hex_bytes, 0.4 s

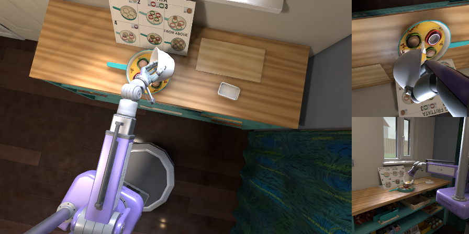R -65 904 309, 77 13 63, -39 88 29, 0, tips 16 42 121, 20 55 121, 4 52 122, -13 53 119, -27 50 106. Base. Camera 1105, 0 100 8, 100 0 0

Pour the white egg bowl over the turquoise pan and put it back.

7F080D7F08227F57CFFE98008008008047F0801800800800800800800800800800800800800
